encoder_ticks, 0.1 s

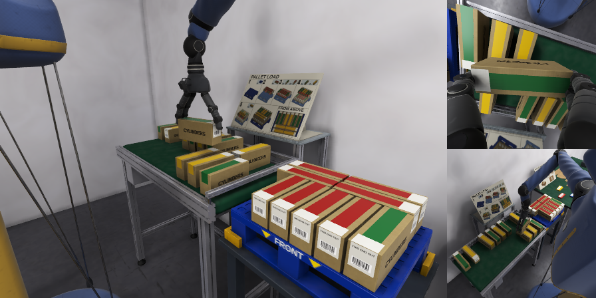R joints 83 75 -112 132 -68 -21 68, 445 -423 199, 1 0 -100, 24 97 0, 152, tips 0 -97 173, 15 97 174, -15 97 174. Torso joints 925. Base. Camera -343 -879 372, 87 39 -30, 41 -91 -2
2988,2897,770,3550,1269,1804,2818,152,0,-97,173,15,97,174,-15,97,174,925,0,0,2048

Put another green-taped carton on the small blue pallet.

2983,2982,766,3552,1285,1805,2929,152,0,-68,182,15,75,182,-15,71,183,925,0,0,2048
